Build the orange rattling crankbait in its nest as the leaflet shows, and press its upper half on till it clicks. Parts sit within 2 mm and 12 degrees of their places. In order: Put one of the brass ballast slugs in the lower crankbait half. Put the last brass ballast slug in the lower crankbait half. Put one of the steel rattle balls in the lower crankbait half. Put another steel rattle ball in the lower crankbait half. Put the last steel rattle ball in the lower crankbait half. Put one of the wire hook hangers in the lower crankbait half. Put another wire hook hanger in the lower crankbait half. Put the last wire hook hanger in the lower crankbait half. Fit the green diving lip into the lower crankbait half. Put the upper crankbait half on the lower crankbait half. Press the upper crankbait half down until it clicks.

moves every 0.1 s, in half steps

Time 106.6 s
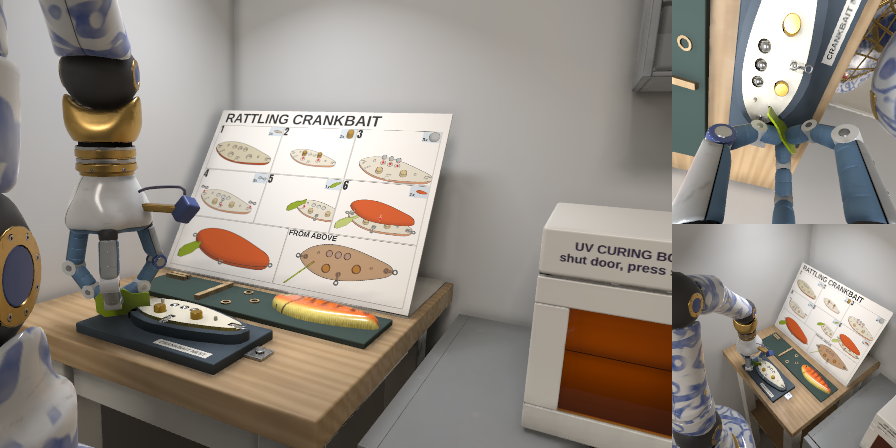C510 R440547384501600504436504423002t500491632i508505633m493503633e449433320

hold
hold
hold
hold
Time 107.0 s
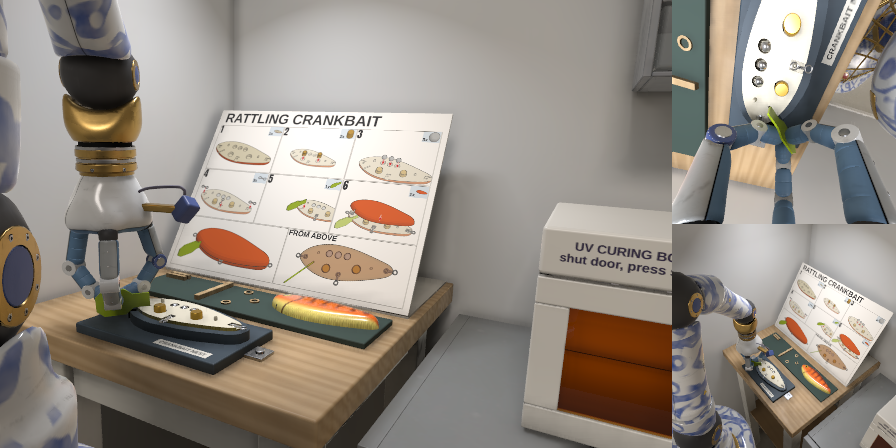C510 R440547384501600504436504423002t500491632i508505633m493503633e449433320

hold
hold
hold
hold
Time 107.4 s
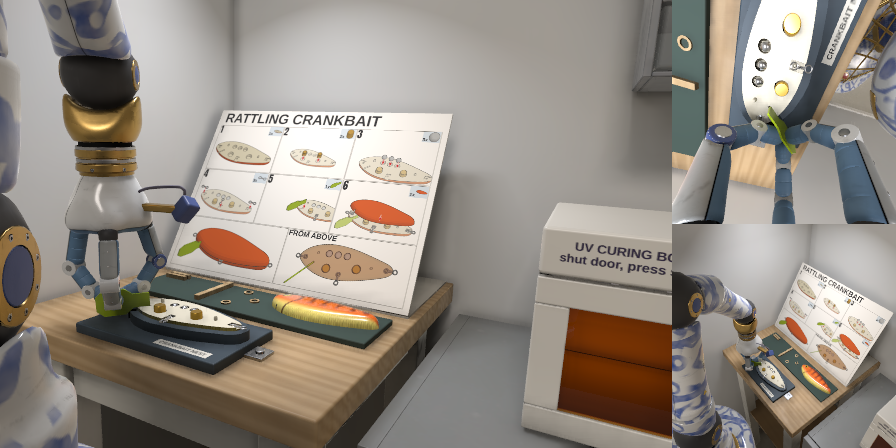C510 R440547384501600504436504423002t500491632i508505633m493503633e449433320

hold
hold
R499496502498500505500
R499494502495500511500
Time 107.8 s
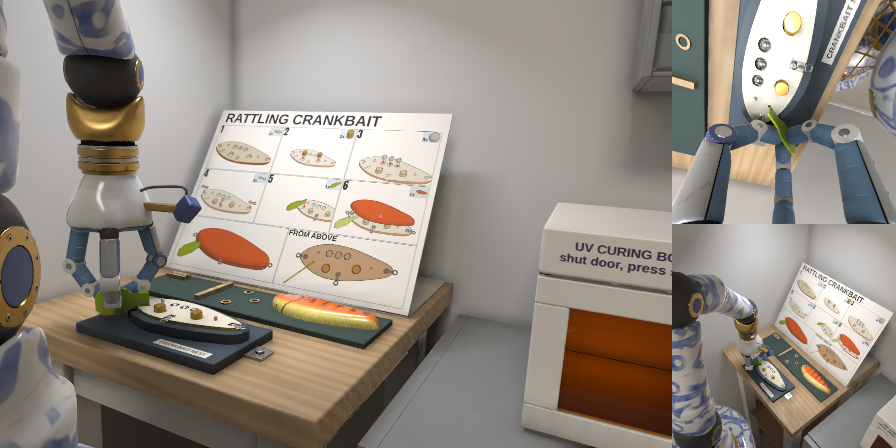C510 R440547384498600503436501423002t500491632i508505633m493503633e449433320

R499496502498500510500
hold
hold
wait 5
R500502500
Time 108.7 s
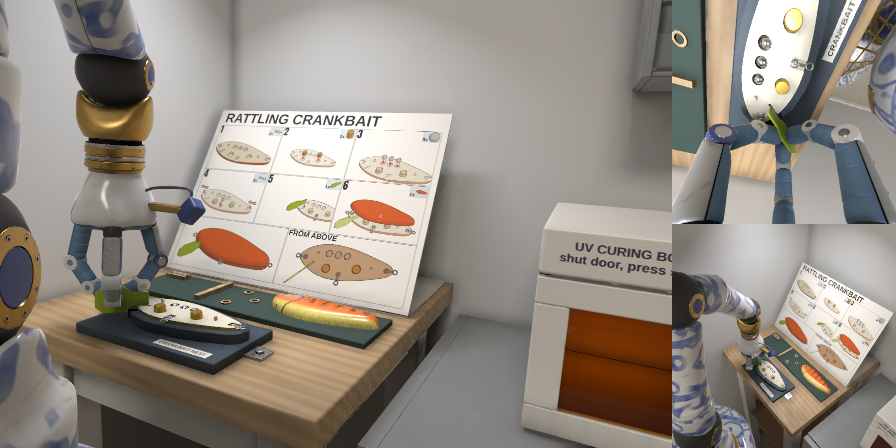C510 R440547385495600502436499423002t500491632i508505633m493503633e450433320

R501504498
R501504498
R500504500
hold
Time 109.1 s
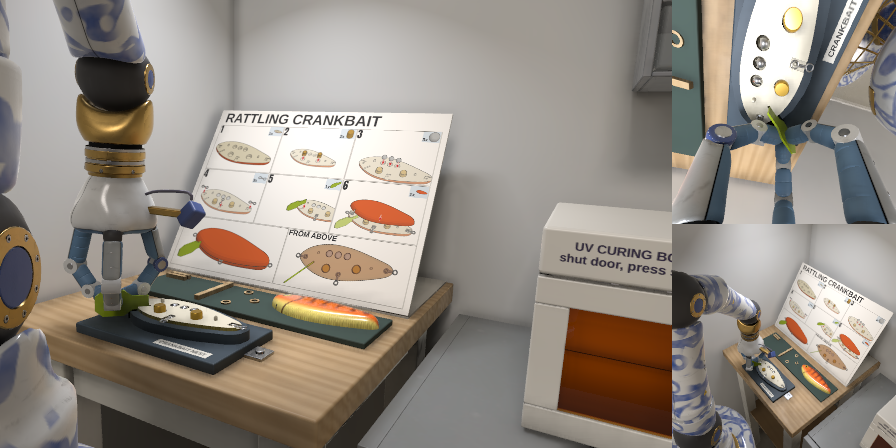C510 R440548384495600502436498423002t500491632i508505633m493503633e450433321

Ri496498498m504500498
hold
hold
R500504500
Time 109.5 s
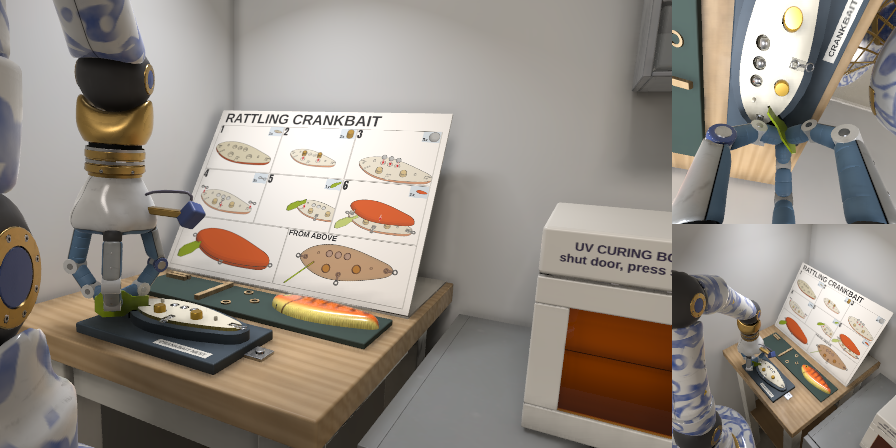C510 R440548384495600502436499423002t500491632i508505633m493503633e450433321

R501506498
R501504498
hold
R502502501
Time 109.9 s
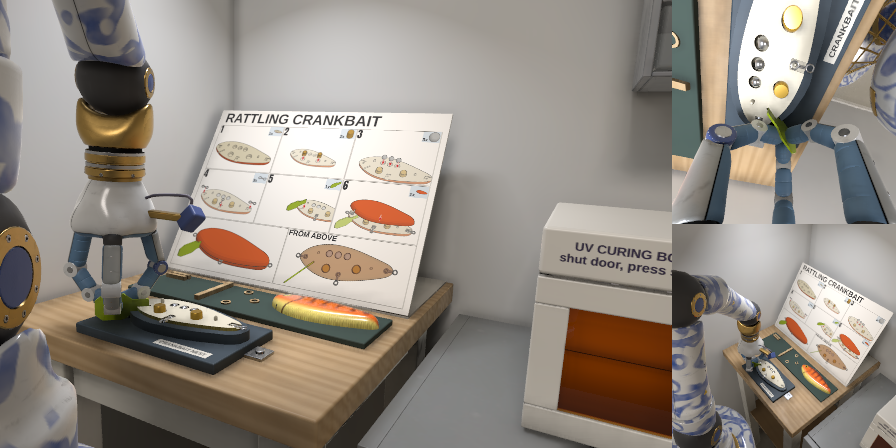C510 R440549384495600502436499423002t500491632i508505633m493503633e449433321

R504500502
hold
hold
R500500500
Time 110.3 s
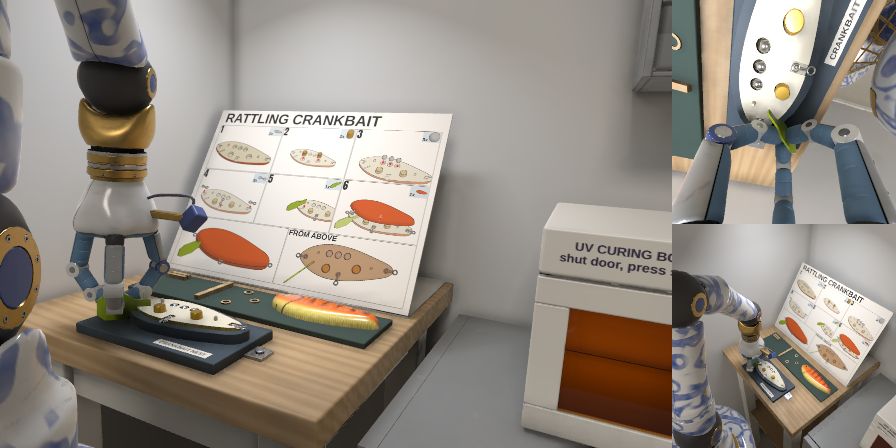C510 R440549384495600502436498423002t500491632i508505633m493503633e450433322

hold
hold
Ri498499499m502500499
R500498500t500501500i499500500m501500500
R500496500t500499500i501500500m499501500
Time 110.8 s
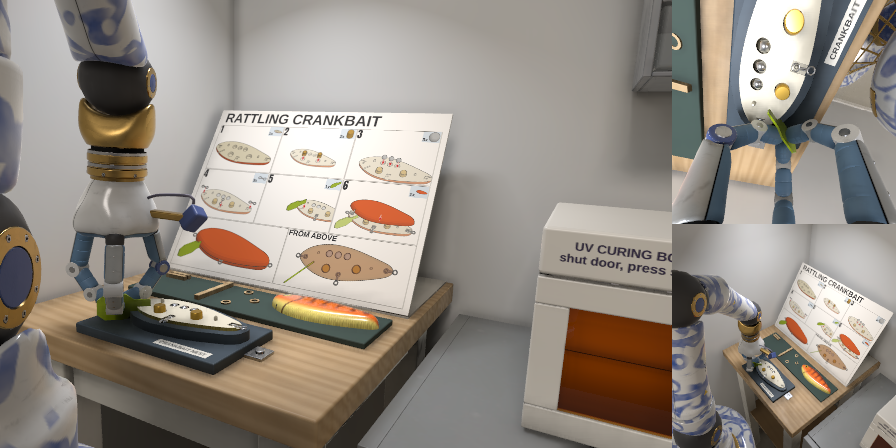C510 R440548384495600502436498423002t500491633i509506634m493503633e450433322

R500492500t500498500i501501500m498501500
R500488500t500497500i502501500m498501500
R500486500t500496500i502502500m497502500
R500484500i503502499m497502500
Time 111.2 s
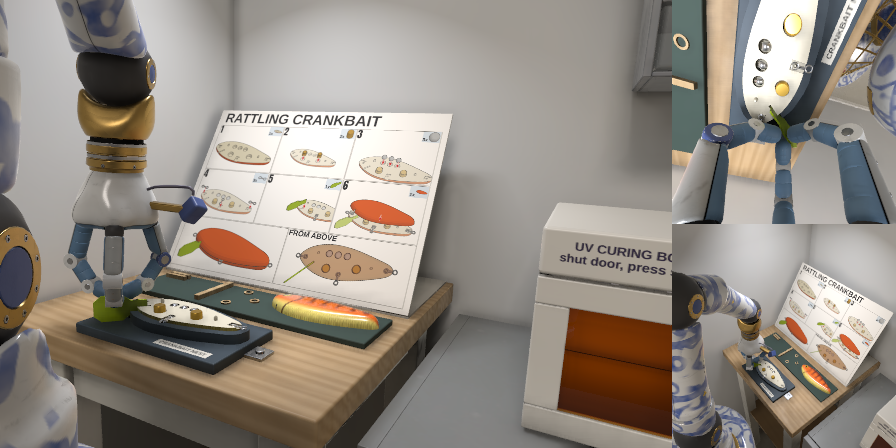C510 R440546384495600502436499423008t500487633i511507634m490505633e450433320

R500486500i502501499m497502500
R500492500i501500499
hold
Rm500501499
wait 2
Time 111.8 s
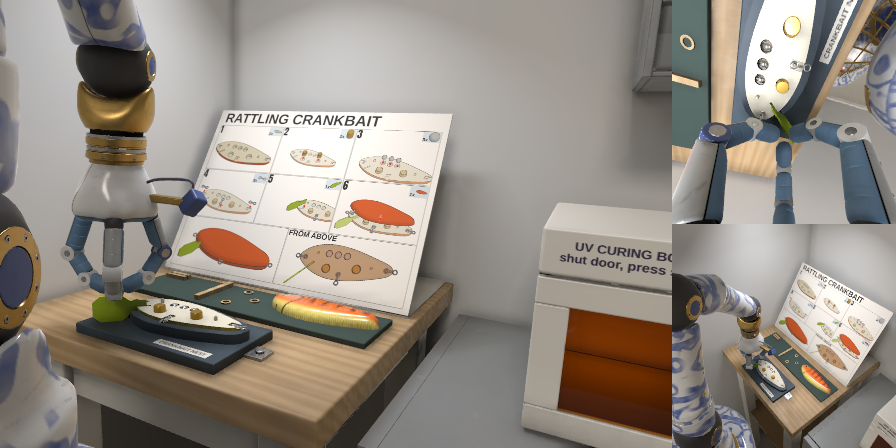C510 R440544384495600502436499423012t500486633i512508633m488507632e450433319

R519494502t500495500i505502500m495503500
R540488505500506500500t500489500i509505500m490506500
R557492506501536503500t500484501i513507500m486508500
R567498506500568504500t500485503i514508503m486508503
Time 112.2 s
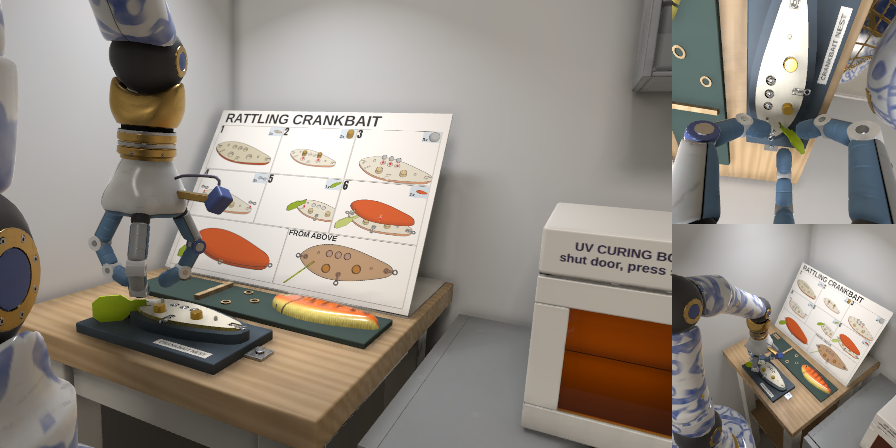C510 R450543385494600504422497437036t500473633i522513633m478513632e451433318

R567498508502584505500t500490502
R558500507503588503500
R551500503504590502500
R549500504505590502500
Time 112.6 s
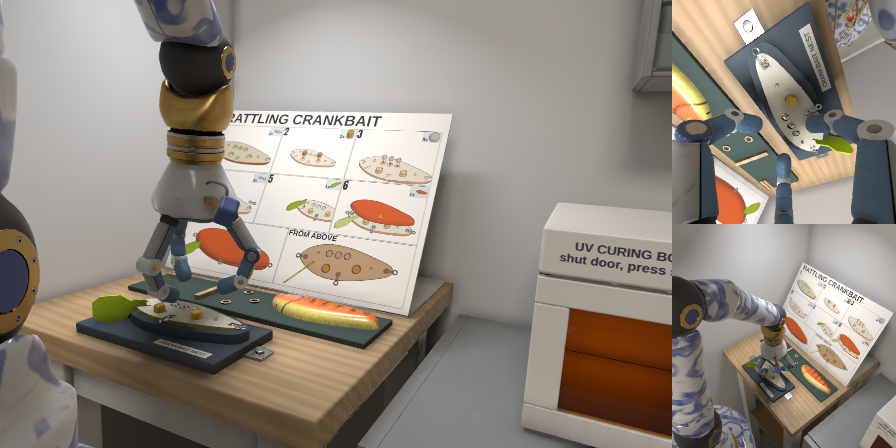C510 R463543387495599510400495500052t500466635i530517635m471517635e453432316

R546500505506590501500
R544500505506590501500
R542500504507590499500
R540500503508592497500
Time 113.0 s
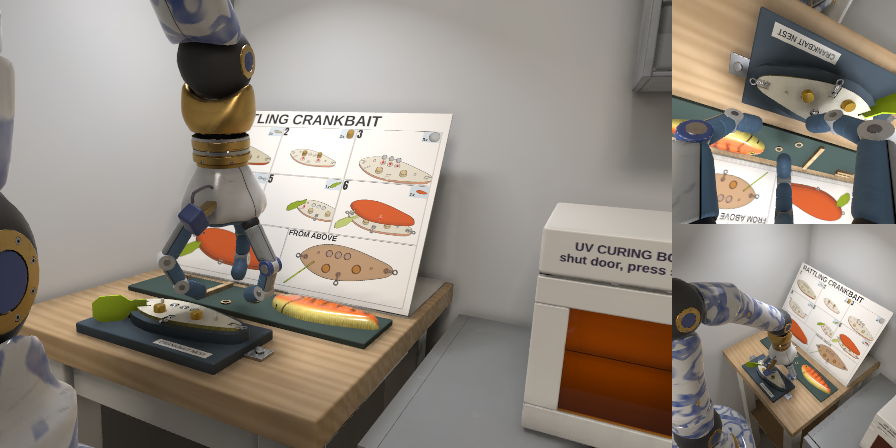C510 R473543388504599516424492564052t500466635i530517635m470517635e454432315

R540498505506592496500
R541498506506592496500
R541500506506590496500
R541500506505590494500
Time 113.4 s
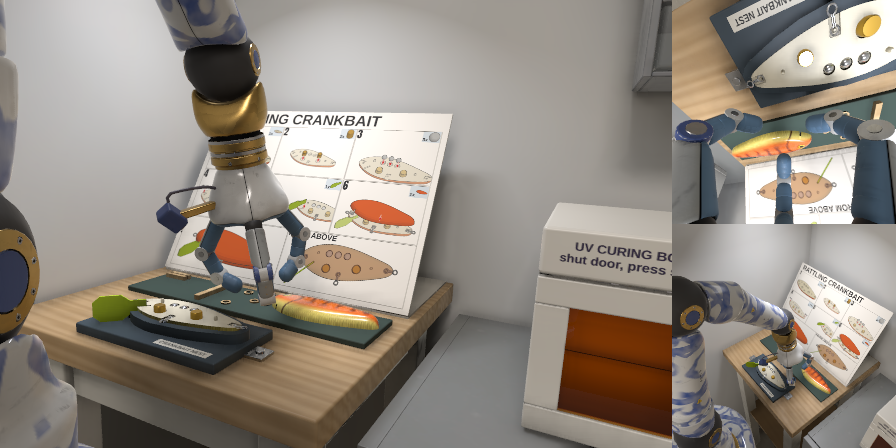C510 R483543388517598513482490598052t500466635i530517635m470517635e454432317

R545500507503592493500
R547500508503592493500
R549500509501590492500
R553500509500590491500
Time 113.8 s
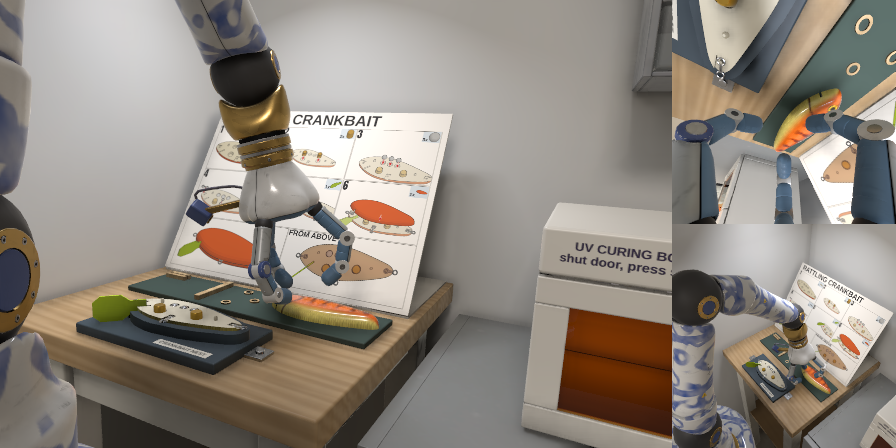C510 R494543390527596499549487586052t500466635i530517635m470517635e454435327

R566502510500588491500
R570504510500578491500
R556512508500546496500
R538518504501516498500
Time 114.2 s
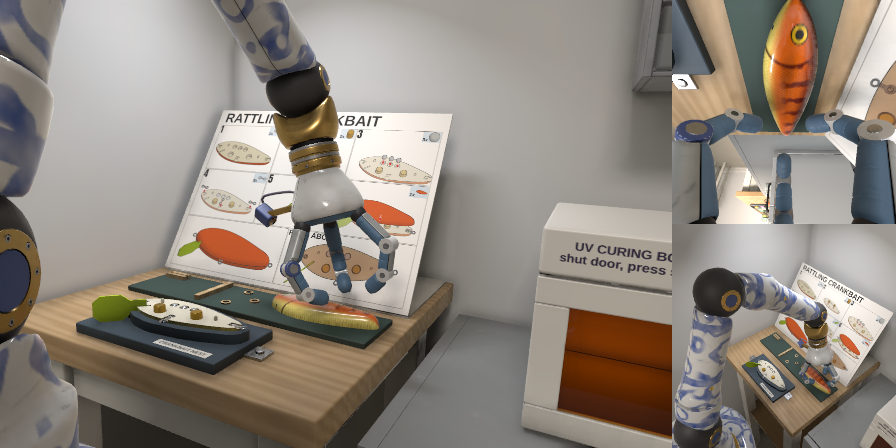C510 R506544391527595485582485556052t500466635i530517635m470517635e456440341

R519514502
hold
hold
hold
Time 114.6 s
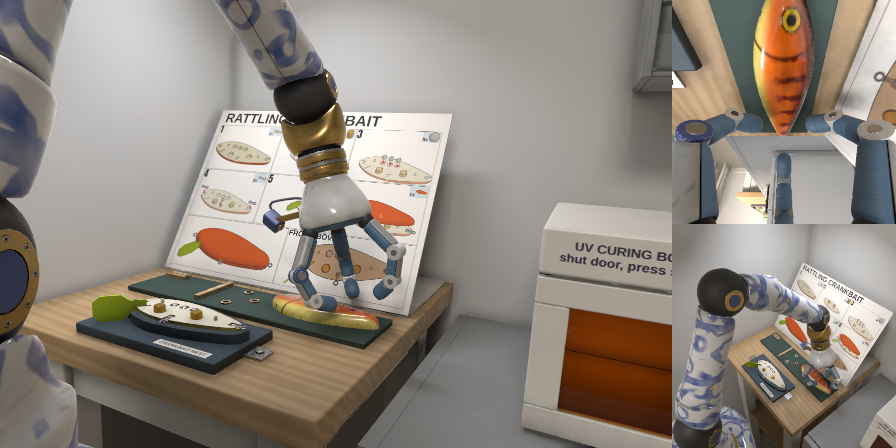C510 R508546391527595485582485555052t500466635i530517635m470517635e457441343

R498482499t500499502i502501502m498501502
R488468497t500494508i507504509m493504509
R457466494501504503500t500491511i508505511m492505511
R425472490505508504500
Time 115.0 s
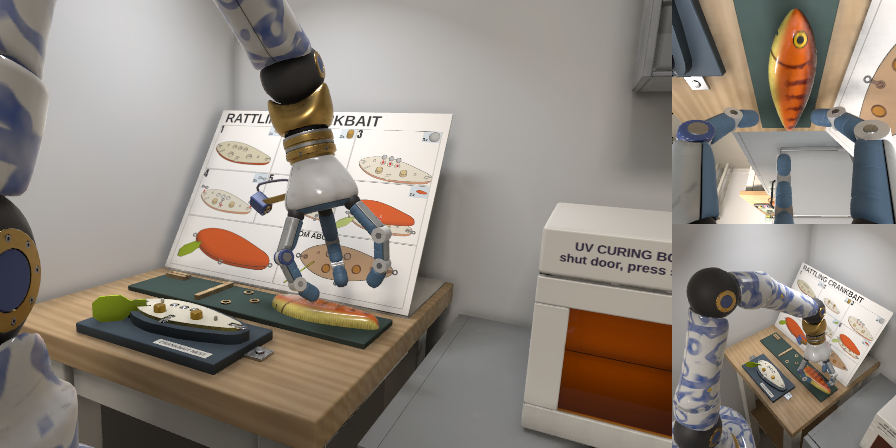C510 R504541391527595486583485554066t500460642i536521643m464521643e455439338

R399482485509514509500
R387494484513518510500i500500501
R380500483515522511500
R378500482514522513500t500499500
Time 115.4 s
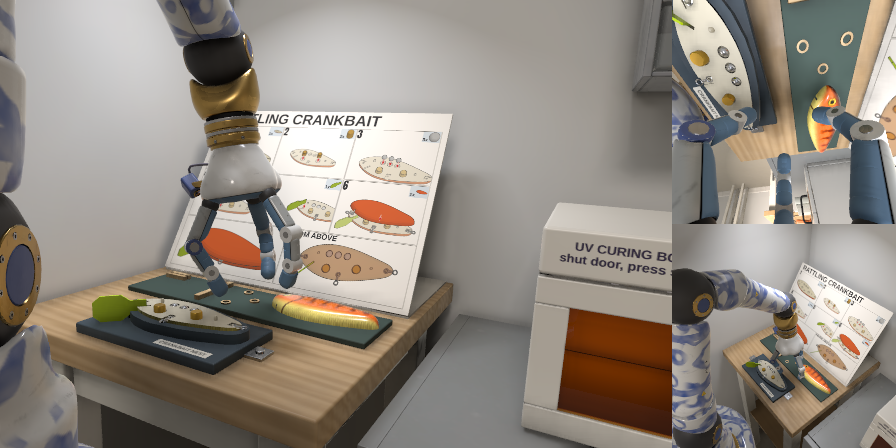C510 R476539387518598494591486539071t500457647i538522647m462522647e451434326

R378500482514522513500
R382500484515520511500
R391500484512516508500
R404500485506510505500
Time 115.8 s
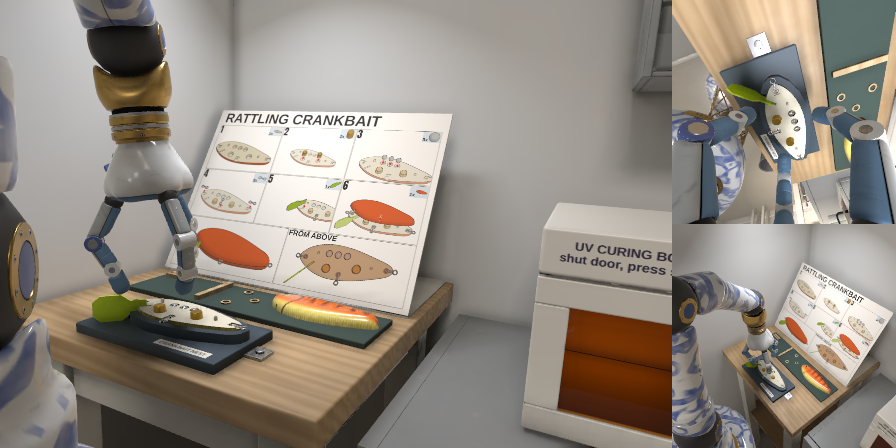C510 R454538384512599501596488526072t500456647i538522647m462522647e450432316

R429502492
R459504494501502503500
R481502498
R494500499
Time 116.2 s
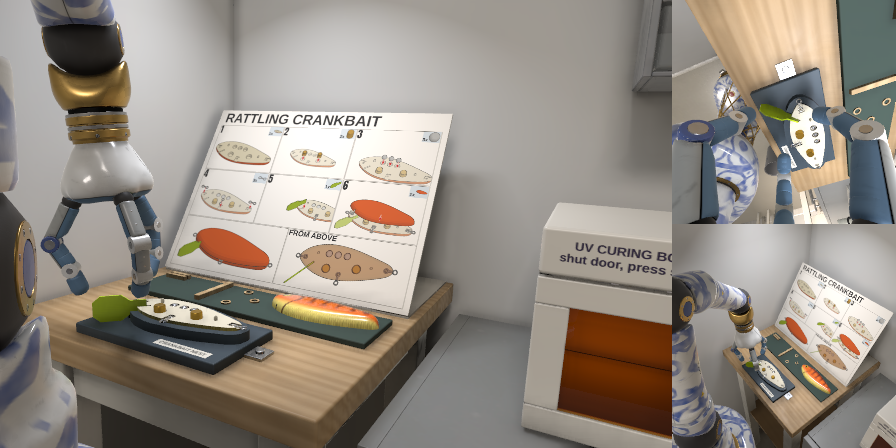C510 R443539383511599502596489524072t500456647i538522647m462522647e448432315

hold
hold
hold
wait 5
R497516501
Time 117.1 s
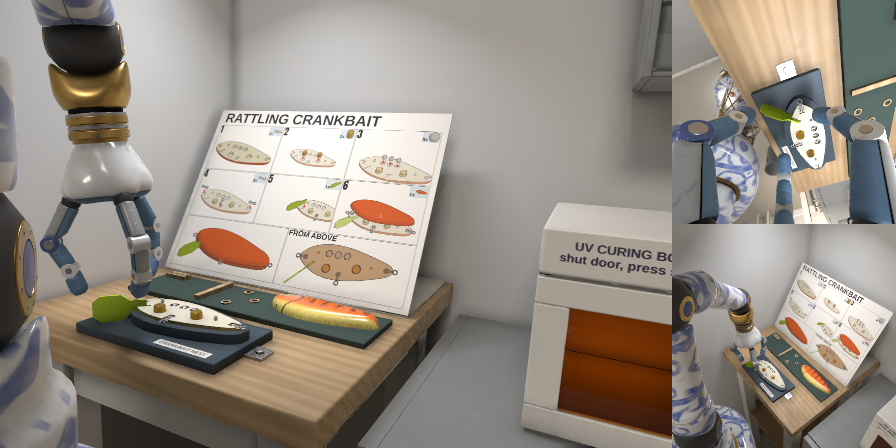C510 R442539383510599502597489524072t500456647i538522647m462522647e448432315

R497530503
R497528501
R498518499
R500510500
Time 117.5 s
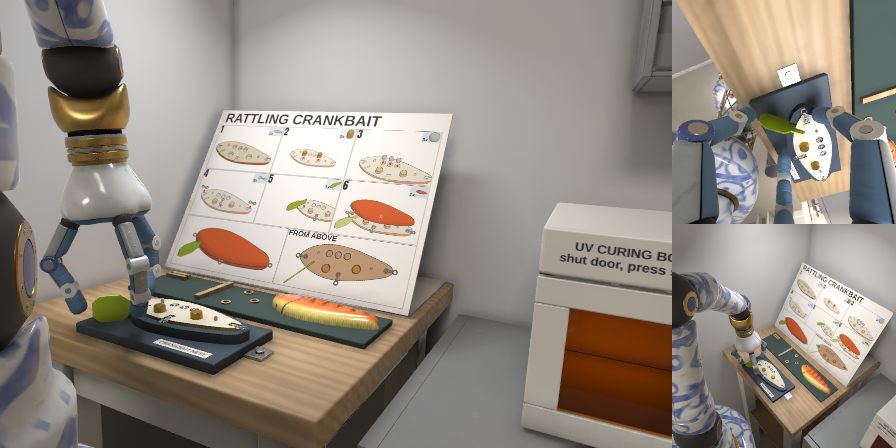C510 R442545384511599502596489524072t500456647i538522647m462522647e447433319

hold
R503500499
R504498500
R505498502
